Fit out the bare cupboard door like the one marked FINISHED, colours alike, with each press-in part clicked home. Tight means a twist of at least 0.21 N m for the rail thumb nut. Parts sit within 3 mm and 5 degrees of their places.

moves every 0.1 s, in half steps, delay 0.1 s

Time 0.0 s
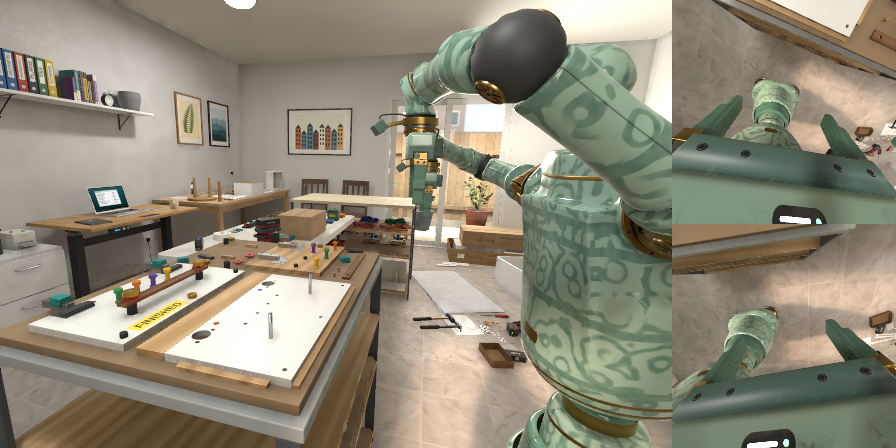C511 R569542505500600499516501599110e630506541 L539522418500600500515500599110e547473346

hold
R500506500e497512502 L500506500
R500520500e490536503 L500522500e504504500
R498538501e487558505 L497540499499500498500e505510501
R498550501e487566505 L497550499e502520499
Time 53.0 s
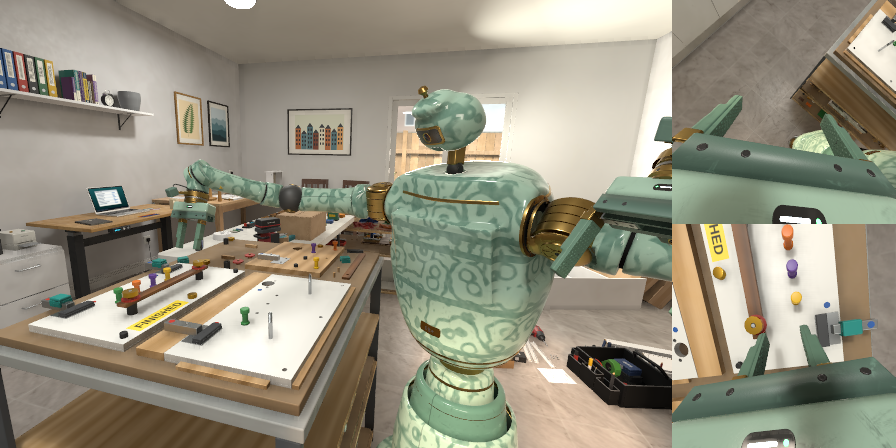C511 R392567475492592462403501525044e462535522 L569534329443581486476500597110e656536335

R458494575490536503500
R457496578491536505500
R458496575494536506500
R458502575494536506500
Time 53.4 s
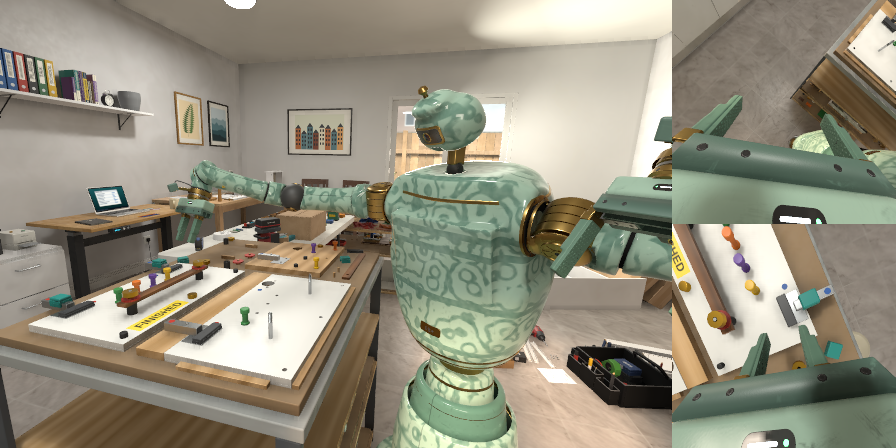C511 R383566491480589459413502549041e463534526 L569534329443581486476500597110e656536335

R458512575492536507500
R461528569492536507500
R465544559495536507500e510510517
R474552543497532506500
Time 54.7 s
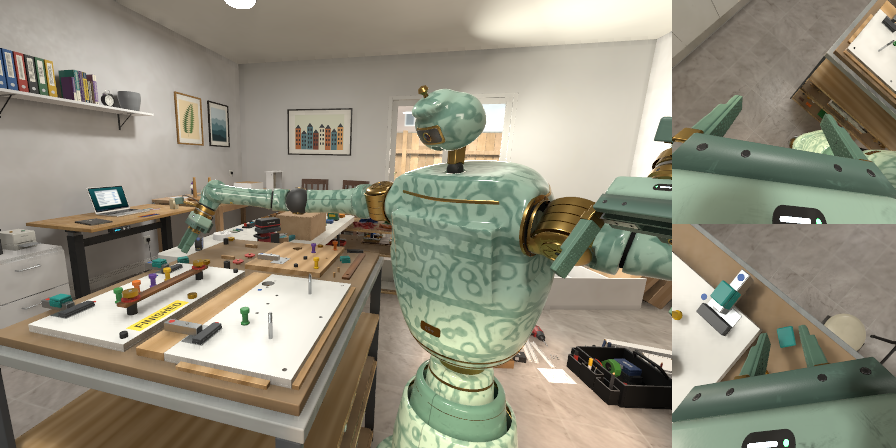C511 R371581511457584467441502581041e467539532 L569534329443581486476500597110e656536335

R500536500
R501522502
R500512500
hold
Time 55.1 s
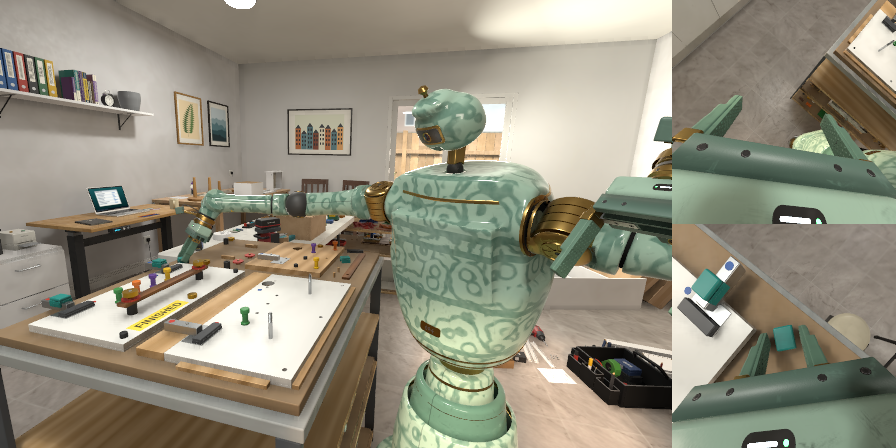C511 R370588510457584466441502581041e467541531 L569534329443581486476500597110e656536335

hold
hold
R501498502500498500460
hold
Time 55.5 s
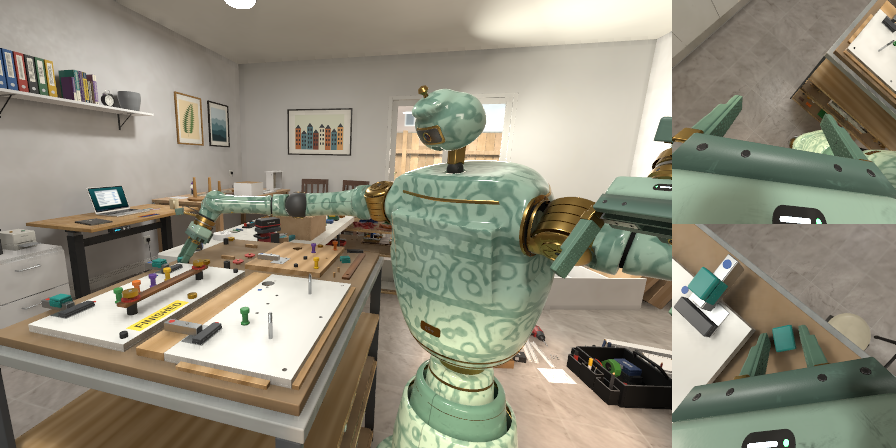C511 R370589510457584466441502581041e467542531 L569534329443581486476500597110e656536335

R502500499500500500500
hold
hold
R501500502
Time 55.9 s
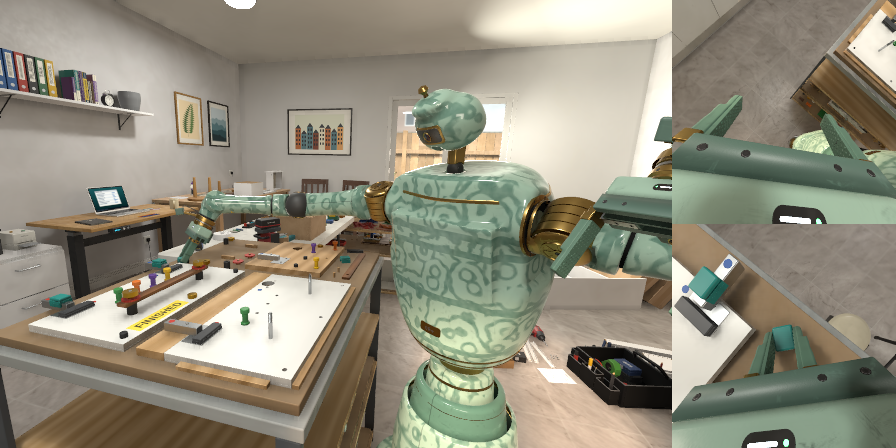C511 R370589510457584466441502581025e467542531 L569534329443581486476500597110e656536335

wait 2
R500472500500504500500
R501442497500508500500
R508414486500512500500
R515406470500516500500
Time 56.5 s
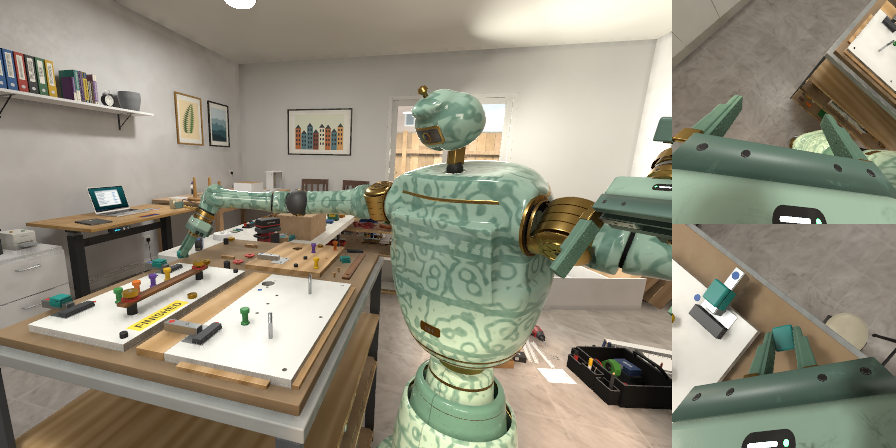C511 R370581510456584468444502583025e467540532 L569534329443581486476500597110e656536335

R524416449500520500500
R534436430500520500500
R539458415500518500500
R543476406500518500500e501490502
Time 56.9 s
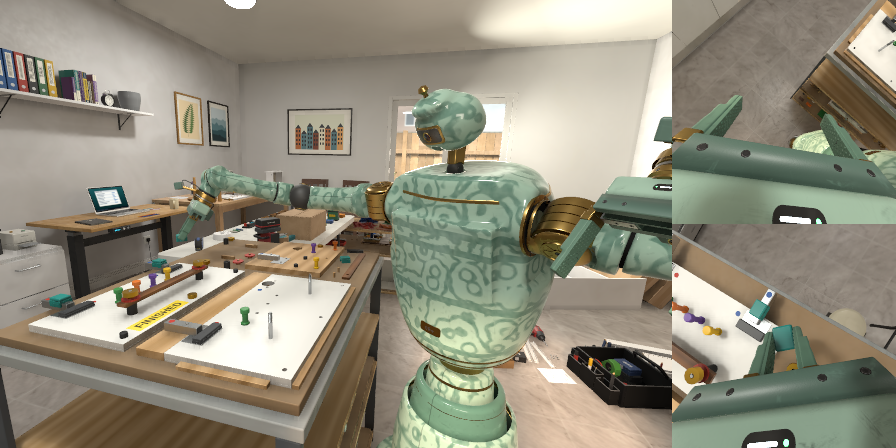C511 R376565498452584475456502590025e469535536 L569534329443581486476500597110e656536335

R544494403499518498500
R545502402497520499500
R545510402497520499500
R546510404499518498500
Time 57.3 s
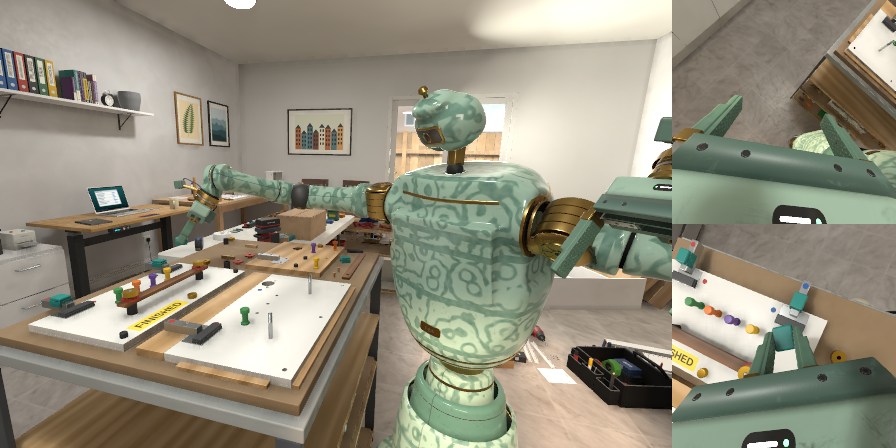C511 R386564478449584481468502595025e468534535 L569534329443581486476500597110e656536335

R546510404500518500500
R544510403500520500500
R544510403500520500500
R545510405499520498500
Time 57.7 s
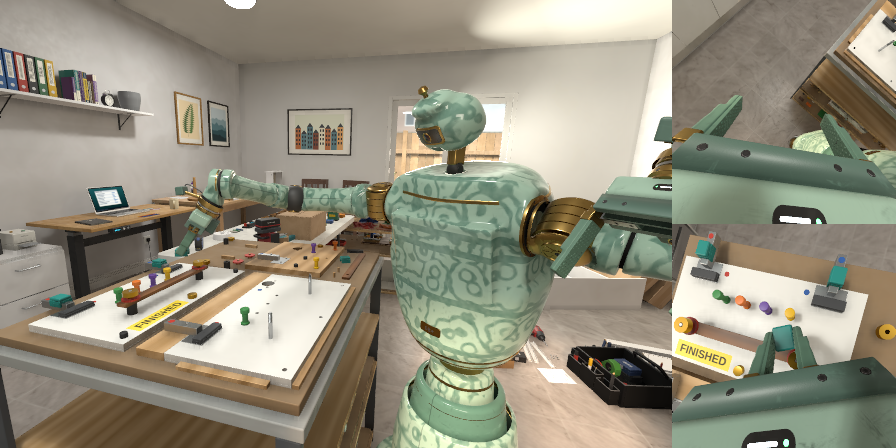C511 R395567458448585488481502598025e464536526 L569534329443581486476500597110e656536335

R546510404499520498500e474494427
R546510404500518500500
R546510404500518500500
R546510404498520501500
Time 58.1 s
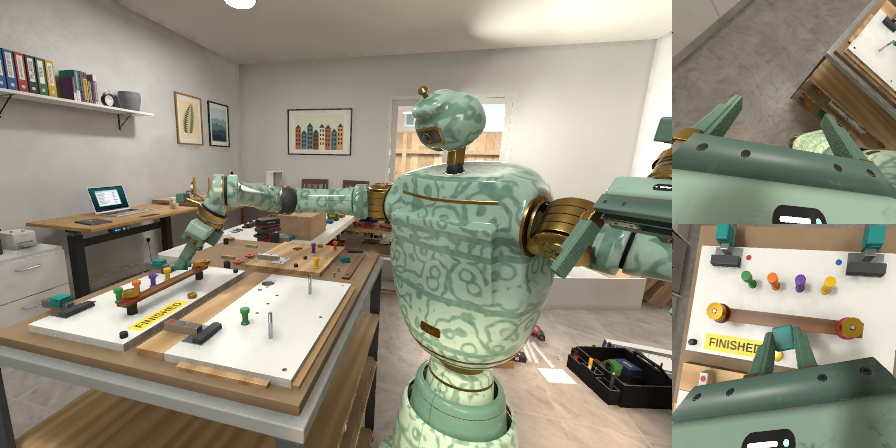C511 R406569438448585496495502600025e458535511 L569534329443581486476500597110e656536335

R546508404498520501500
R546508404500518500500
R545510405500518500500
R546510404498520501500
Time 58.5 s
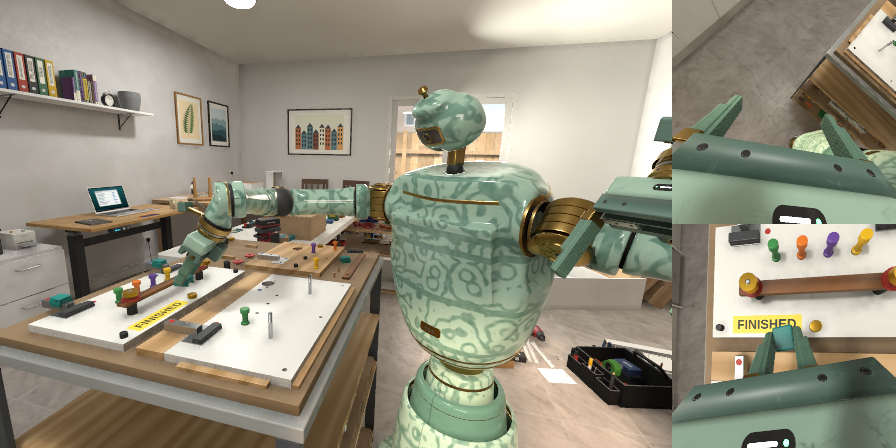C511 R416572418449586503509502600025e456534490 L569534329443581486476500597110e656536335

R546512404498520501500
R545514410499518498500
R537518428500514500500
R527522450498510501500
